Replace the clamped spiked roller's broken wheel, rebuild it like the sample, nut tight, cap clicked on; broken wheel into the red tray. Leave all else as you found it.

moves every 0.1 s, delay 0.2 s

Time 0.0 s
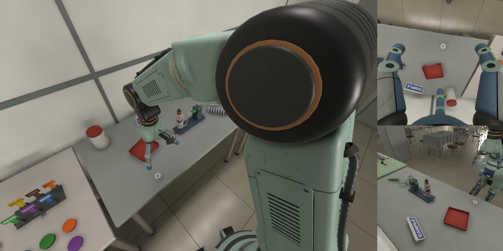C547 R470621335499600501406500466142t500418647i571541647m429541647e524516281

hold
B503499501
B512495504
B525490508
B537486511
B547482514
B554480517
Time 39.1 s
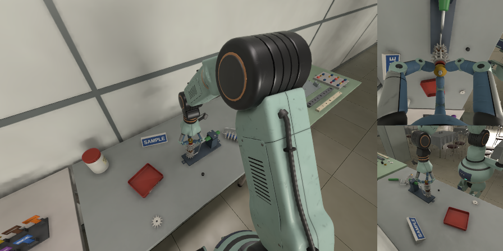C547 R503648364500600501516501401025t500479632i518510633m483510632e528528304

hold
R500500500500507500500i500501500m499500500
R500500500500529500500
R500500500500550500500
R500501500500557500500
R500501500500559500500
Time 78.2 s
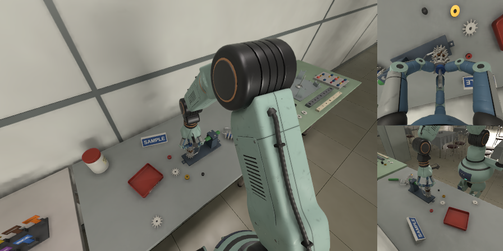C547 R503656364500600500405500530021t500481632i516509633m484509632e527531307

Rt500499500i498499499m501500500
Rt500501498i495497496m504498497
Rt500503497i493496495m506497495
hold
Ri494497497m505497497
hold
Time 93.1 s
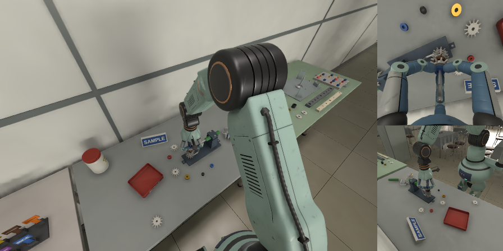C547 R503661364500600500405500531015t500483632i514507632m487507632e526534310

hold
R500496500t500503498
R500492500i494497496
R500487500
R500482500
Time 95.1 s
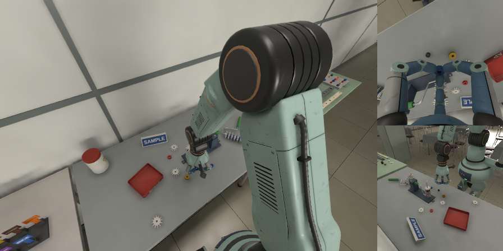C547 R510666333500600500405500530015t500483631i513507632m487507632e528524298

R501534497
R501525499
R500519500
R500512500
R500507500t500503498i495498497m505497496
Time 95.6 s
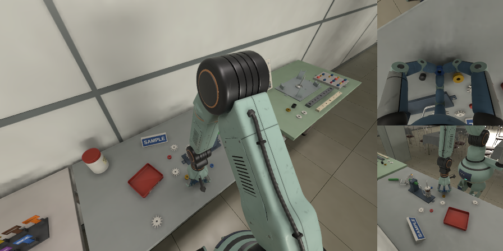C547 R511686330500600500405500530015t500483631i513507632m487507632e521538312

Rt500501499i498499499m502499499
Rt500499500i501500500m499501500
Rt500497500i503502500m497502500
Rt500495500i504503500m495503500
Rt500493501i507505501m492505501
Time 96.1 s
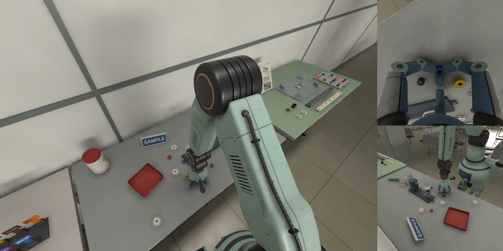C547 R511688330500600500405500531017t500482632i515507632m486507632e520541314

Rt500496501i505504501m492505501
Ri505503501m493504501
Ri503502501m495503501
Ri503502501
hold
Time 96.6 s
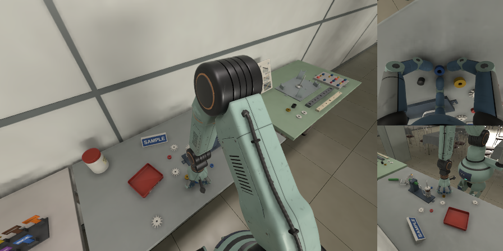C547 R511688330500600500405500531033t500476632i521512632m478513632e520541314

Rm499501501
Rt500502500i498499500m501500500
Rt500504498i494497497m505497498
R500497500t500506497i492495496m508496496
R500492500m507496497
R500485500t500496502i504502503m499501503
R500478499t500489503i510506504m492505504
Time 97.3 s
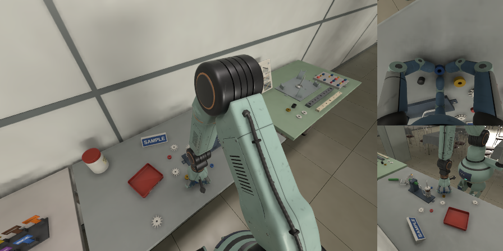C547 R511687330500600500405500530023t500481630i516509629m482510629e520540314

R500469501500499500500t500486503i513508504m488507504
R499462503500498500500t500491502m491505502
R498455506500497500500
R497450511500496500500
R496448518500497500500
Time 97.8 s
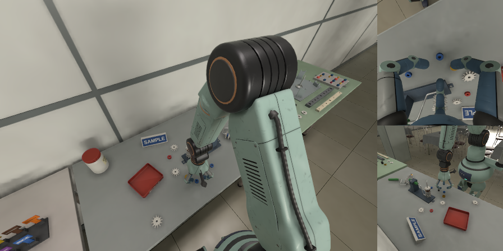C547 R511672331500600500404500529048t500468634i527516633m473516634e525530304

R495452524499497500500
R493458532499496500500
R491464540500496500500
R489475546500497500500
R489485547500497500500
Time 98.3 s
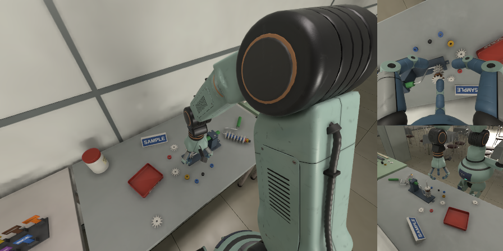C547 R508646344500600500402500522050t500467634i528516633m472517634e532519291

R491497539500497500500
R494505528500497500500
R497507515501498500500
R499506505501499500500
R500512500
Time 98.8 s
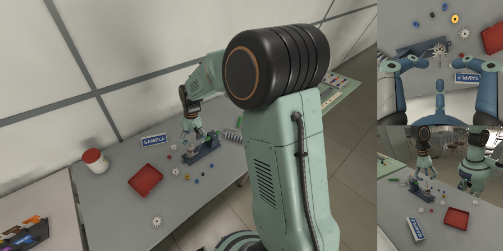C547 R504642363500600499401500516050t500467634i528517633m471517634e530525300

R500520500
R500529500
R500535500
R500533500
R500526500
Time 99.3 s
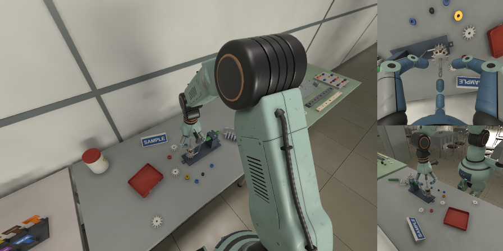C547 R503652364500600500401500516050t500467634i528517633m471517634e528529305

R500517499
R500509499
hold
R500501500
Rt500505499i496497499m504497499
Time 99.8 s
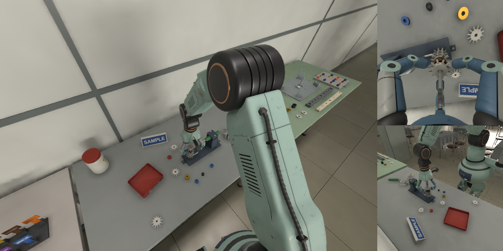C547 R503663364500600500401500516050t500467634i528517633m471517634e525535311

hold
Rt500504499
Ri495498499m505497499
Rt500505500i495498500m505497500
Rt500507500i496498500m505498500
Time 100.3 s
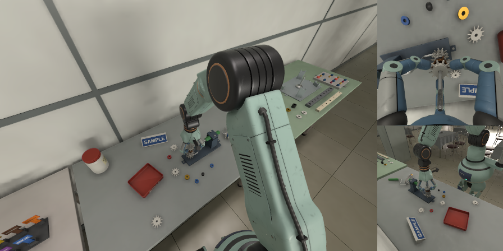C547 R503663364500600500401500516041t500472633i525514633m475514633e525535311

Rt500502499i499499499m502499499
Rt500503497i496497497m505497496
hold
hold
R500496500t500503499i496498498
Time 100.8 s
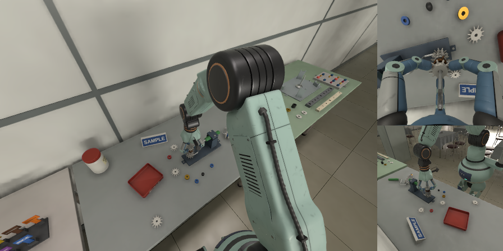C547 R503663364500600500401500516036t500474632i523513632m478513632e525535311

R500491500t500504499i495497498m505497498
R500485500
R500480500t500505498i493496497m506496497
R500475500
R500471501t500506497m507496496
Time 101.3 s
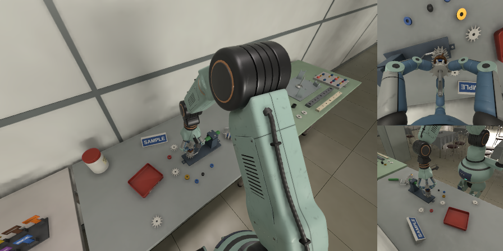C547 R503658364500600500401500516034t500475632i522513632m479513632e526533309

R500470500
R500471499
R499479497500501500500
R497488492500502500500
R494501476500503500500
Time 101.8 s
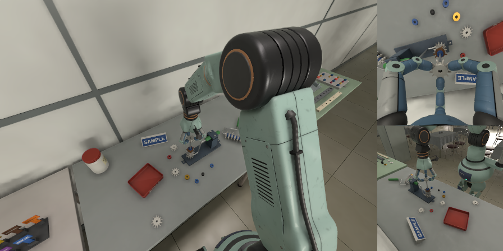C547 R503643364500600500401500516034t500475632i522513632m479513632e529526302

R491511461500503500500
R490521454499503499500
R490527452499503500500
R490532455500503500500
R491536458500504500500
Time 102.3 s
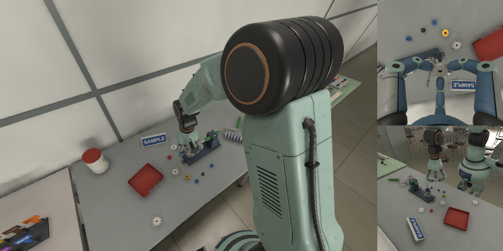C547 R499648346501600500402500521034t500475632i522513632m479513632e528522295

R491541460500504500500
R492543464500503500500
R494543472499503500500
R496541480
R498536488500502501500
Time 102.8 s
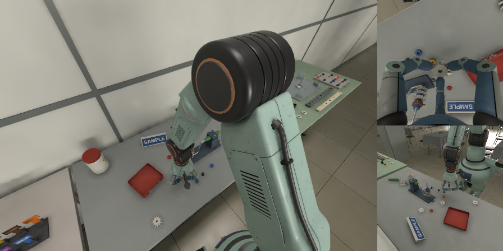C547 R494669325501600500404501527034t500475632i522513632m479513632e519526296

R499529494500502501500
R500523497
R500518499
R500512500
R500507500
